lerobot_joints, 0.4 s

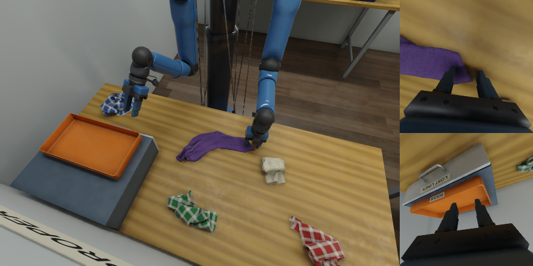R joints 46 -7 144 0 -98 0, 339 -487 256, 43 -44 -79, 72 69 0, 40. L joints -23 11 86 3 -97 5, 465 36 20, -2 -5 -100, 33 94 -6, 50. Torso joints 728. Base. Camera 900 -262 885, -54 5 -84, 16 99 -4
{"right_j1.pos": 46.4, "right_j2.pos": -7.1, "right_j3.pos": 143.6, "right_j4.pos": 0.2, "right_j5.pos": -98.3, "right_j6.pos": 0.0, "right_grip.pos": 43, "left_j1.pos": -23.4, "left_j2.pos": 10.8, "left_j3.pos": 86.1, "left_j4.pos": 3.2, "left_j5.pos": -96.7, "left_j6.pos": 4.6, "left_grip.pos": 53, "t1.pos": 727.8, "forward.pos": 0.0, "left.pos": 0.0, "turn_left.pos": 0.0}

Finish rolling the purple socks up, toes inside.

{"right_j1.pos": 46.4, "right_j2.pos": -7.1, "right_j3.pos": 143.5, "right_j4.pos": 0.2, "right_j5.pos": -98.3, "right_j6.pos": 0.0, "right_grip.pos": 43, "left_j1.pos": -23.4, "left_j2.pos": 10.8, "left_j3.pos": 85.1, "left_j4.pos": 3.2, "left_j5.pos": -95.7, "left_j6.pos": 4.5, "left_grip.pos": 53, "t1.pos": 727.8, "forward.pos": 0.0, "left.pos": -0.1, "turn_left.pos": 0.0}
